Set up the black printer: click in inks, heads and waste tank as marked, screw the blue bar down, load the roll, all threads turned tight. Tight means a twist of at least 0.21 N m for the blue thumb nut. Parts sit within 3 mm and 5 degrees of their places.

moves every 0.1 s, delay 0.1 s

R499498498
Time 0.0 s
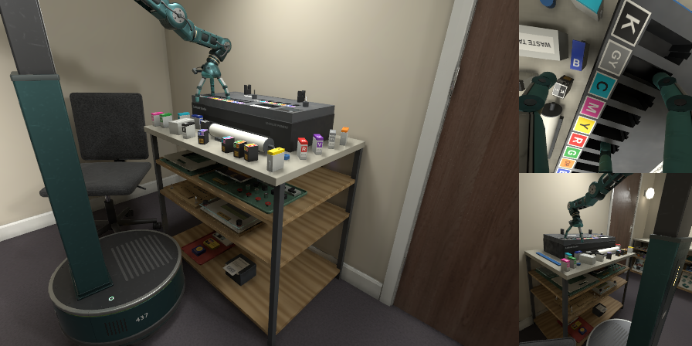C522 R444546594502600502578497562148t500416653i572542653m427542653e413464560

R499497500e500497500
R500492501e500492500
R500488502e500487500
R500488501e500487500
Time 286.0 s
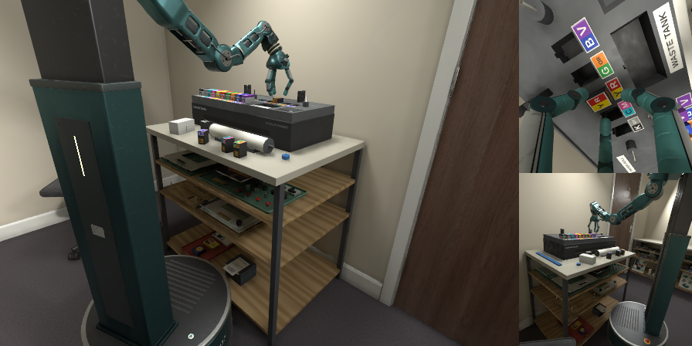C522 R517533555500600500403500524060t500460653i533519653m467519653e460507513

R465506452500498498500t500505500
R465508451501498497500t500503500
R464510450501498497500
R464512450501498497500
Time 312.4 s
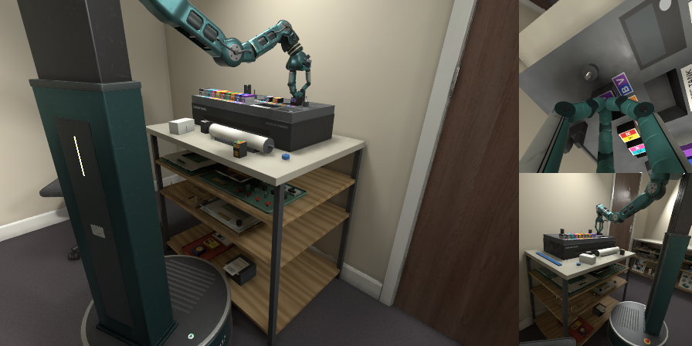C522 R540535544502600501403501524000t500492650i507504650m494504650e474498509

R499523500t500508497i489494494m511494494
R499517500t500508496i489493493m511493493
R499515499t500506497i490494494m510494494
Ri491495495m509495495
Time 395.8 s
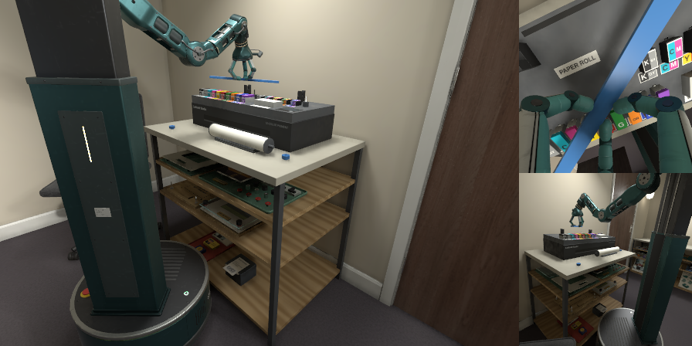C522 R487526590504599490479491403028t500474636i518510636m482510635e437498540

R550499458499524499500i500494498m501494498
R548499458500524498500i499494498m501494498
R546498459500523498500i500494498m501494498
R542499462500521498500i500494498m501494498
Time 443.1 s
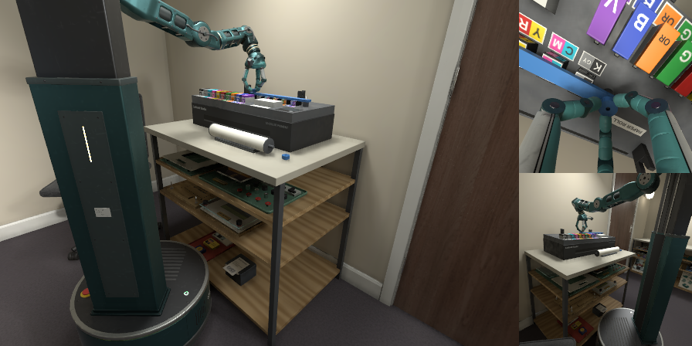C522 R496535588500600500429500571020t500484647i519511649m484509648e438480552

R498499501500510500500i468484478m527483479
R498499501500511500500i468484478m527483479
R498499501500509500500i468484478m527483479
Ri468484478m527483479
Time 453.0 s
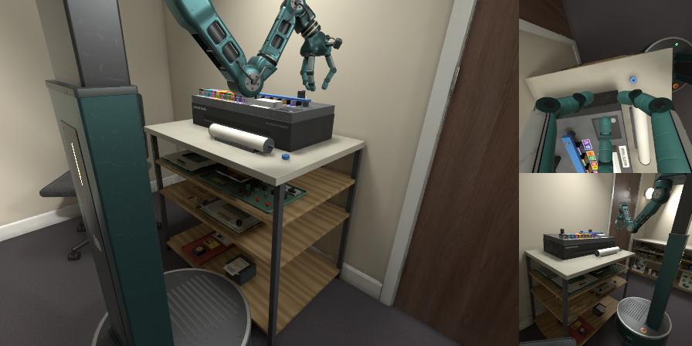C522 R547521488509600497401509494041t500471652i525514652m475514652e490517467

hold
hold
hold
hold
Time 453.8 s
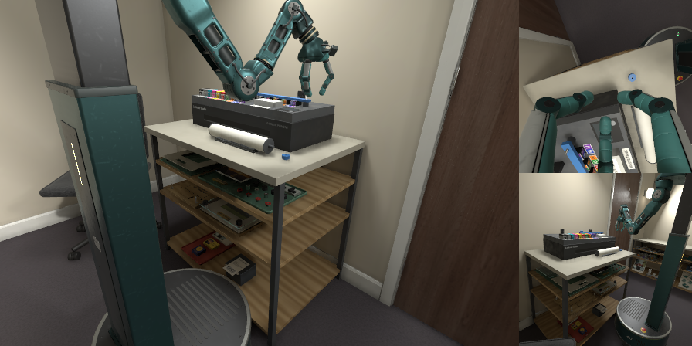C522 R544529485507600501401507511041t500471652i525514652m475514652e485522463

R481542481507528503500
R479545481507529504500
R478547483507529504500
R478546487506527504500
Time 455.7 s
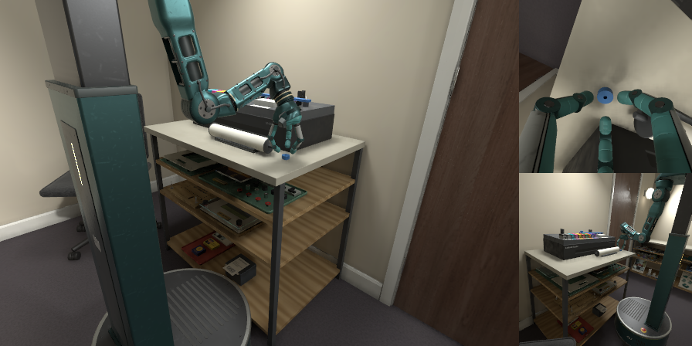C522 R525574479503599512429494570041t500471652i525514652m475514652e459534448

R500514501
R500511500
R500507500
hold
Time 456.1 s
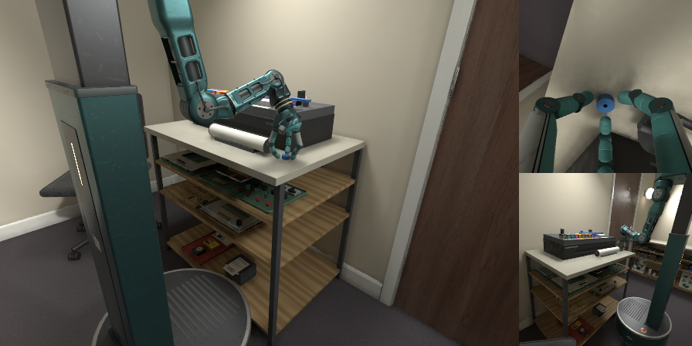C522 R525579479503599512429494570041t500471652i525514652m475514652e458534447

hold
Rt500503500i499499500m502499500
Rt500505500i497498500m504498500
Rt500505500
Rt500505500i497498500m504498500
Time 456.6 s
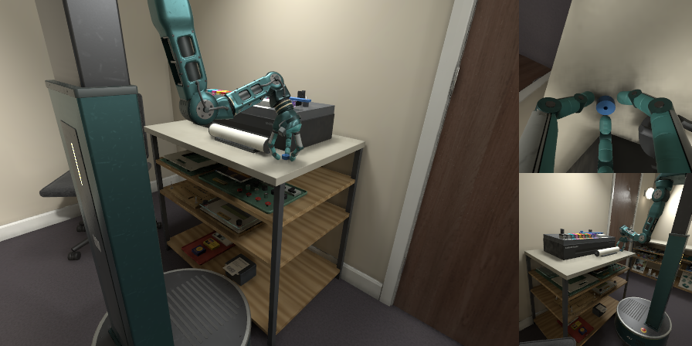C522 R525579479503599512429494570036t500475652i523513652m477513652e458534447

Rt500505500i497498500m504498500
Rt500505500i497498500m504498500
Rt500505500i497498500m504498500
Rt500505500i497498500m504498500
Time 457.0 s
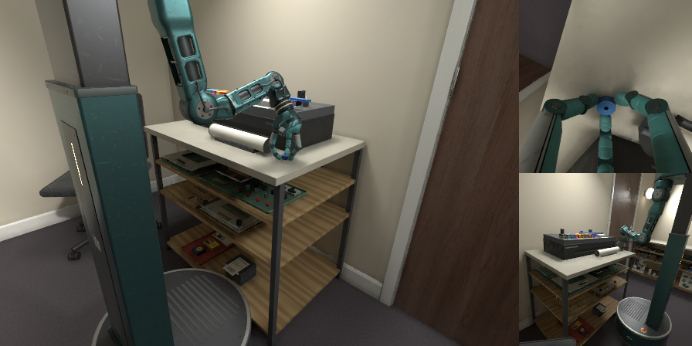C522 R525579479503599512429494570026t500480653i520511652m481511652e458534447

Rt500501500i499500500m501500500
Rt500504498i495497498m506497497
R500501500t500508496i489494495m511494494
Rt500511494i486492493m514492492
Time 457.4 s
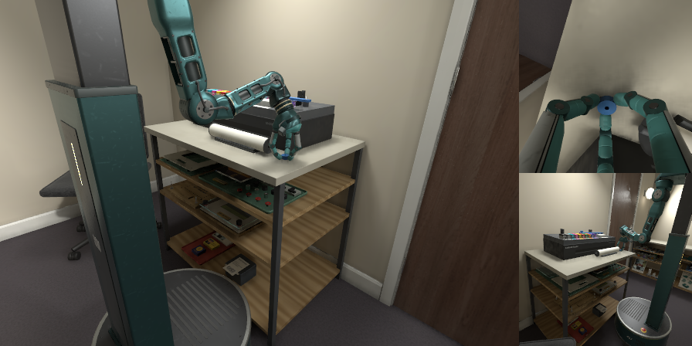C522 R525579479503599512429494570023t500482653i519511652m483510652e458534447

R500500500
R500498500t500508496i490494495m510494495
R500494500t500506497i492495496m508495496
R500490500
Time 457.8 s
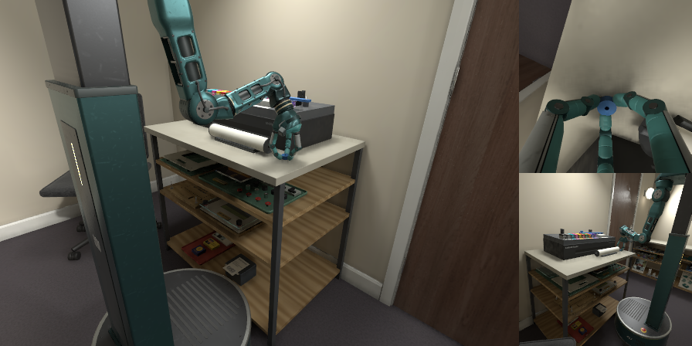C522 R525579479503599512429494570022t500482652i518511652m483510651e458534447

R500485500t500507497m508495497
R500480500
R500478500
R500485500
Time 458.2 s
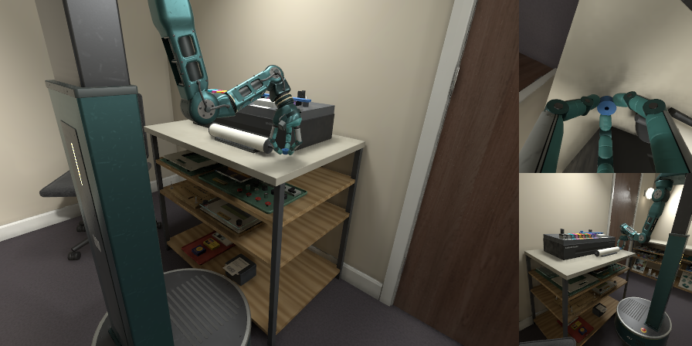C522 R525572479503599512429494570023t500482652i518511652m483510652e459534448

hold
R500499500
hold
R500498500
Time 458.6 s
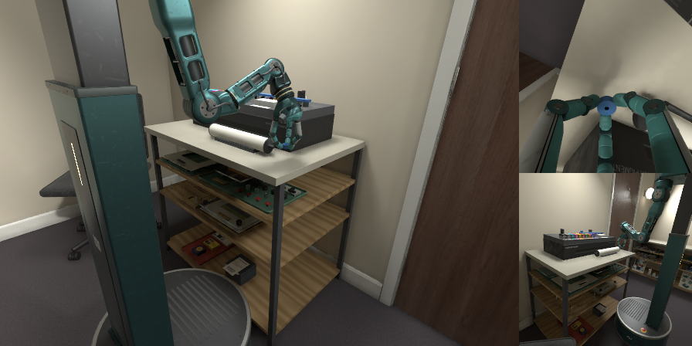C522 R525569479503599512429494570023t500482652i518511652m483510652e460534449

R500486500
R502472501500499500500
R509461504501495500500
R518456508502491500500
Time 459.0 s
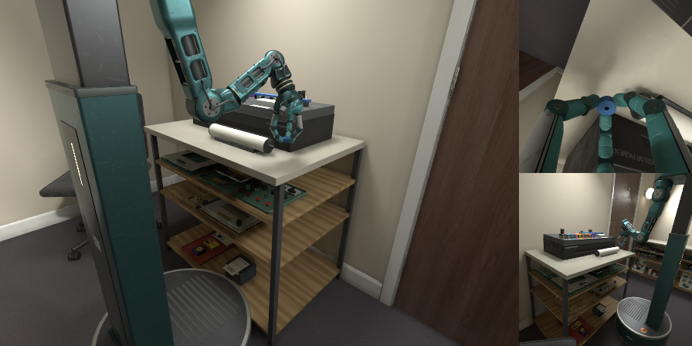C522 R526560479503599513427494568023t500482652i518511652m483510652e464533451

R526456517501484499500
R531458528499478499500
R529464539498473500500
R524468547498470500500
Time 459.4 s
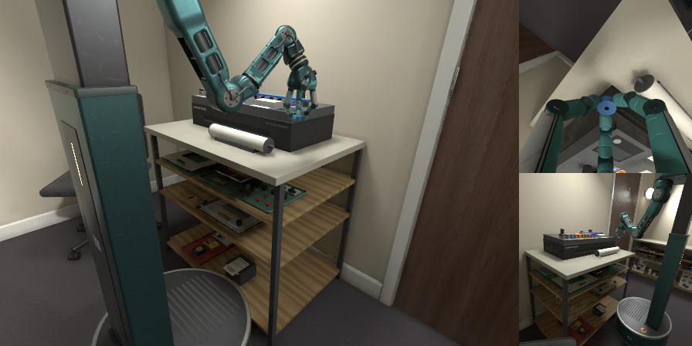C522 R538542490500599512411494544023t500482652i518511652m483510652e479525461

R519473553498469500500m509494495
R514476555498468500500t500508497i490494495m511494495
R510479556499469501500t500509496i488493494m512493494
R508481555500470501500t500510496
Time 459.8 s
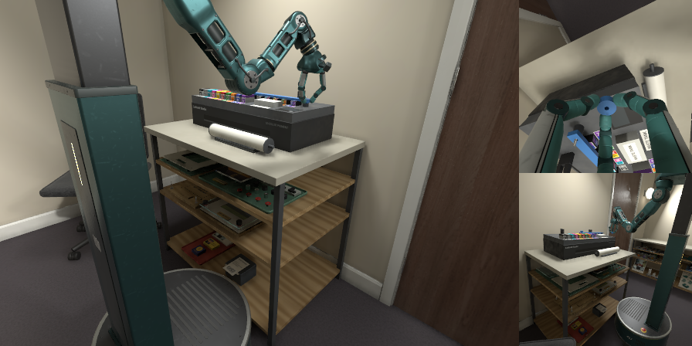C522 R545532511494600507400494501022t500482652i518510652m483510652e490513474

R507483551501473500500m512493494
R506486545502476500500
R504491538502480500500
R503497531502484499500
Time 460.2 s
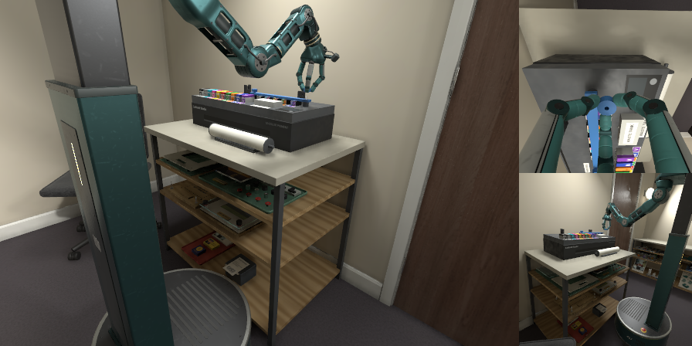C522 R548526530491599505406493466022t500482652i518510652m483510652e495502484

R502508519501490499500
R501515509501495500500
R500512502501499500500t500506497i492495496m508495496
hold
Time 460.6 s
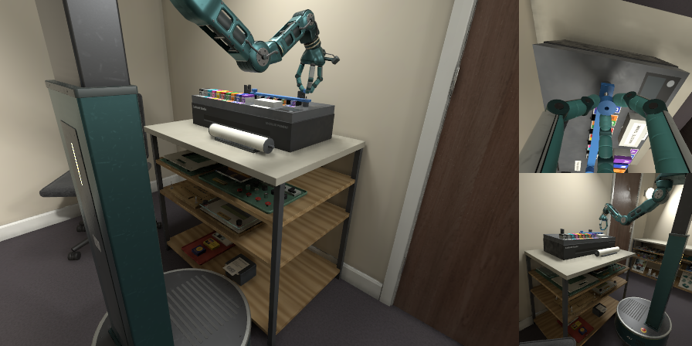C522 R549530536491599505410494457022t500482652i518511652m483510652e495501485

R500500499
hold
hold
R500501500
R500502500500500499500
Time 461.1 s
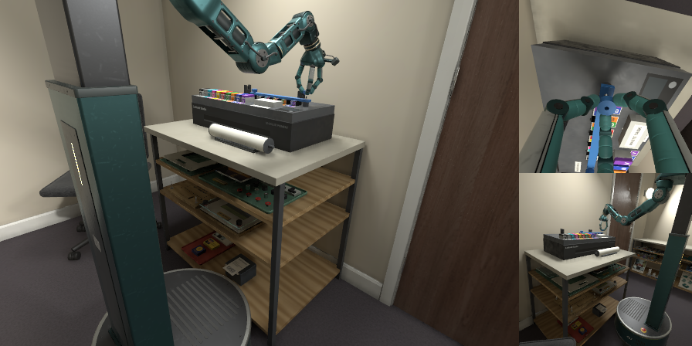C522 R549530536491599506410494457023t500482652i518511652m483510652e495501485

R500502500
R499502501500500499500
R499503501
R499505500
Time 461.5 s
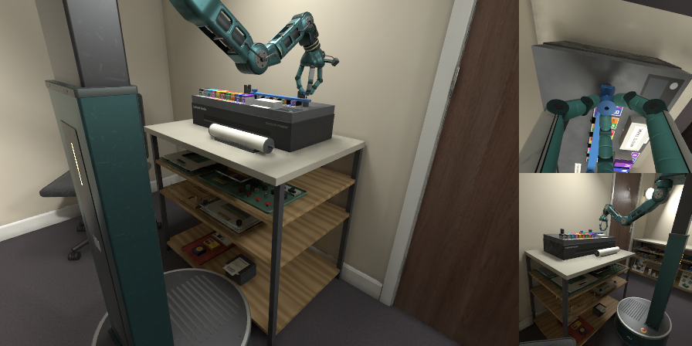C522 R549531536492600506410495457023t500482652i518511652m483510652e494502485

R500505500
R500504500
R500504500
R500504500
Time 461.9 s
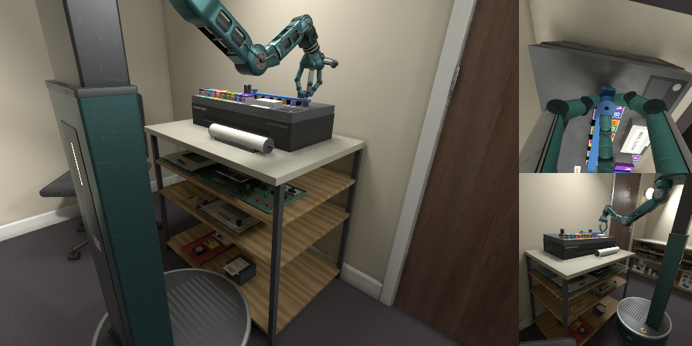C522 R549533536492600506410496457023t500482652i518511652m483510652e494503484

R500503500
hold
hold
R499501499499500499500t500503499i496497498m504497498
R498500499t500501500i500500501m500500501
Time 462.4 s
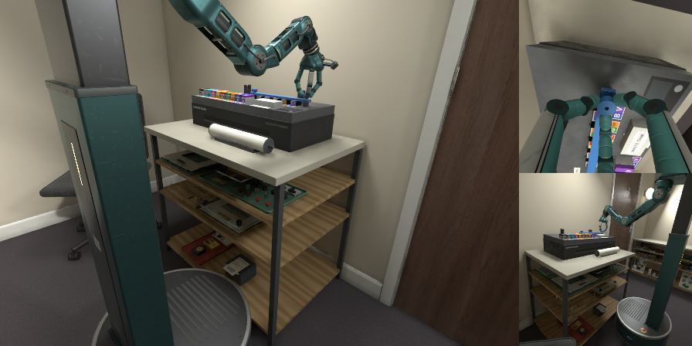C522 R549534536493600506410496457023t500482652i518511652m483510652e493503484

R497500499499500499500t500499500i501501500m499500500
R496500498499500499500t500499500i502501500m499501500
R496500498499500498500t500498499i502501499m498501499
R496500498499500498500t500499499i503502500m497502500
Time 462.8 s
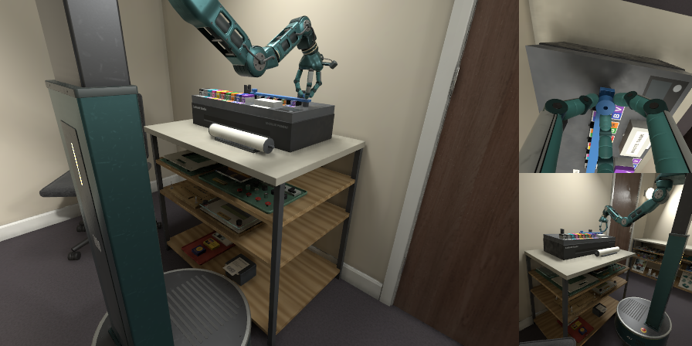C522 R548533535495600504410497457028t500477653i520512652m481511652e492505484

R496500498498500499500t500492499i508504500m492504500
R496500498498500499500t500485499i512507501m488507501
R497500499499500498500t500485499i509505501
R497499499t500492500
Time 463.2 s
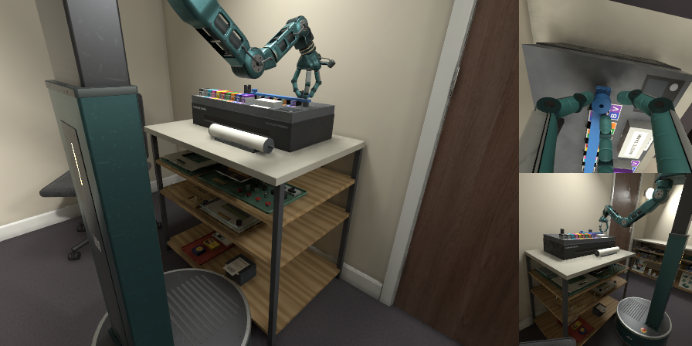C522 R547534535497600502410498457049t500466652i528516652m473516652e491506484

R497499499499500499500t500500501
R497499499499500499500
R498500499499500498500
R497500498499500498500t500501500
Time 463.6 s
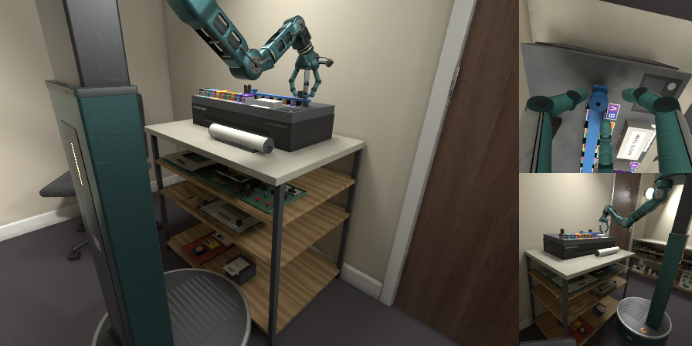C522 R546533534499600501410499457056t500463653i531518653m469518653e489507484

R494500497
R493500495
R496501491
R499501488t500505499
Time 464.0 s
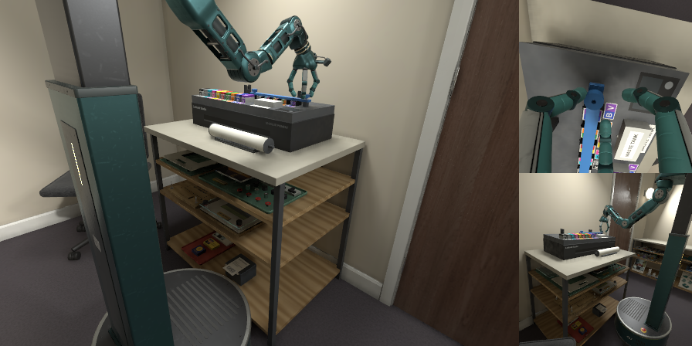C522 R544533533501600501410501457059t500459653i531518653m469518653e488509483

R499501486
R497501487t500508498
R493500490t500509498
R490500494t500509498
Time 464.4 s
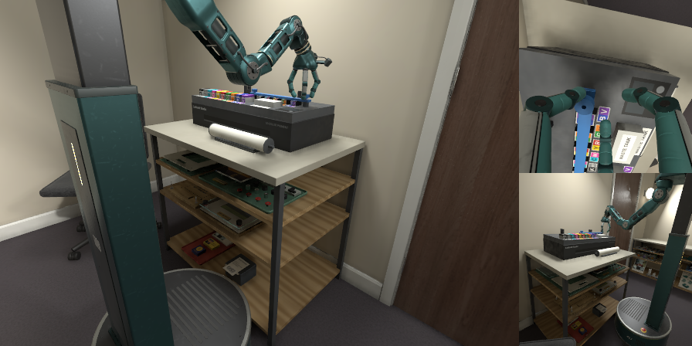C522 R544534528500600500410501457058t500461653i531518653m469518653e487511481

R487500498
R486500502t500506499
R486500507
R488500511t500501500
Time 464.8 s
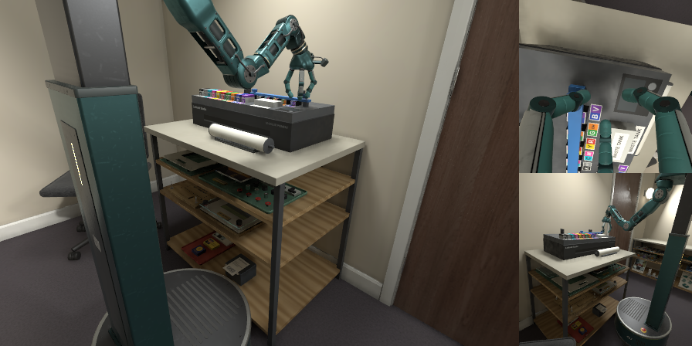C522 R539534527500600500409500458052t500469651i531518653m469518653e484513481

R493501514t500498500
R497501515t500496501
R501500514t500494501
R505500512t500493502
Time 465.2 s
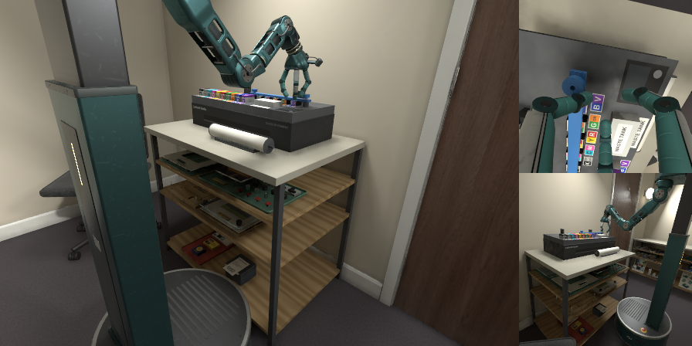C522 R536534533500600500410500457051t500470651i531518653m469518653e484511484

R508500510t500492502
R511501506t500492502
R512501501t500492502
R512500496t500495501
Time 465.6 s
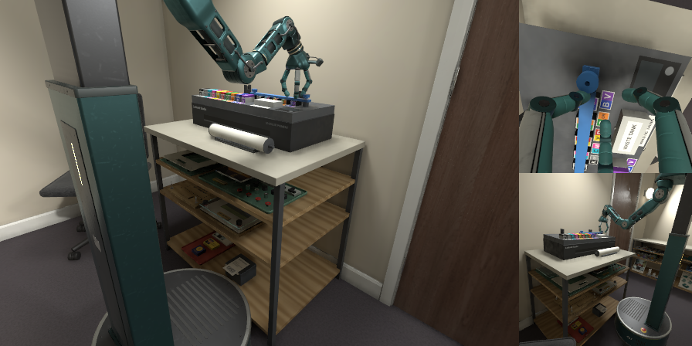C522 R539534536500600500410500457056t500464653i531518653m469518653e486509485

R511500491
R510500487
R508500485
R505501484t500504499
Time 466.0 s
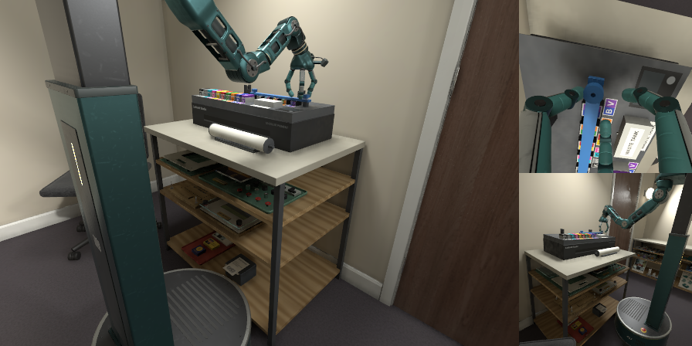C522 R543534534500600501410501457060t500457654i531518653m469518653e488509483

R502501484t500506499
R498500487t500508499
R493500491t500507499
R490500494t500507499
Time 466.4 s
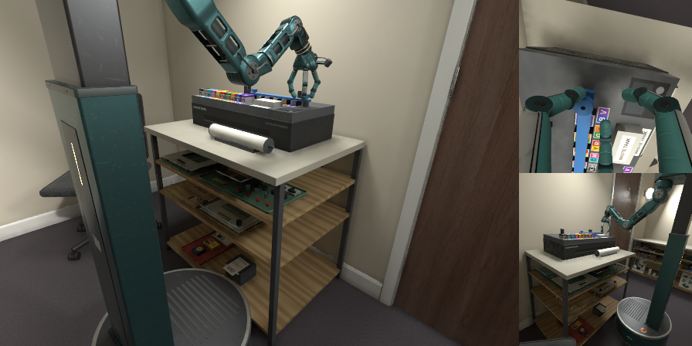C522 R543534528500600501409501457058t500461653i531518653m469518653e487511480

R488500498t500506498
R486500502t500506498
R486500507
R487500512
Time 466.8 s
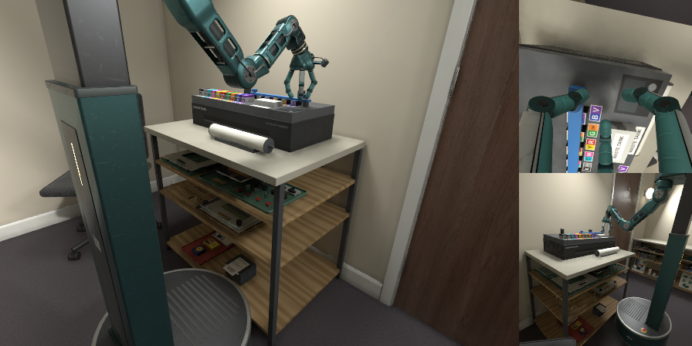C522 R539534527500600500409500458054t500467651i531518653m469518653e484513480

R492500515t500499501
R496501517t500497501
R501501515t500495502
R505501513t500493502
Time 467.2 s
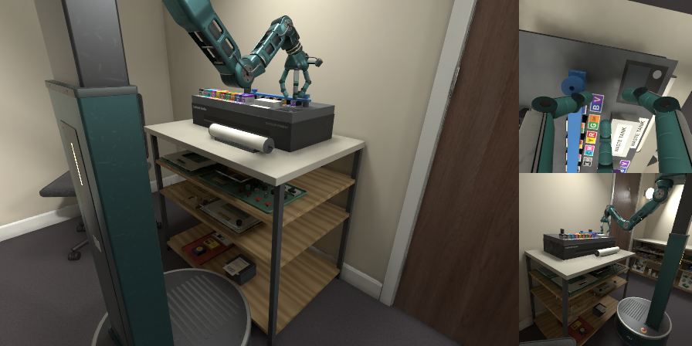C522 R536534533500600500410500457052t500470651i531518653m469518653e484512483

R509500509t500493502
R511500506t500492502
R512500501t500492502
R513500497t500493501
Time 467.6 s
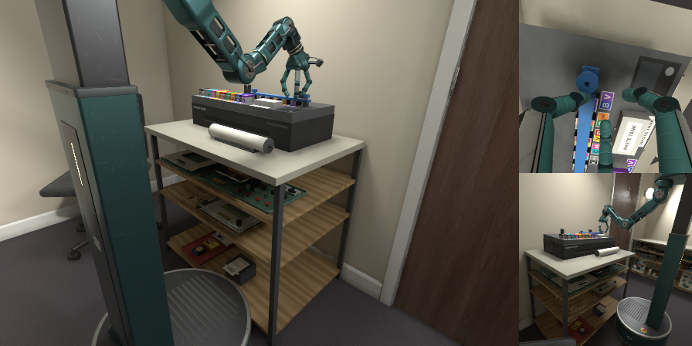C522 R539534536500600500410500457055t500465652i531518653m469518653e486509485

R514500492
R513500489
R509500491
Rt500503500
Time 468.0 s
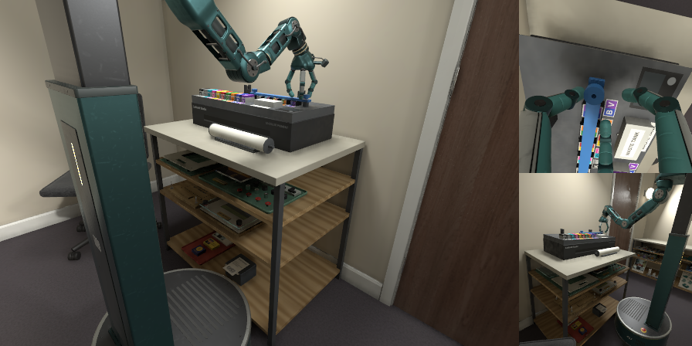C522 R543534534500600500410500457060t500458653i531518653m469518653e488508484

Rt500504499
Rt500504499
R499500499t500505499
R499500494t500505499
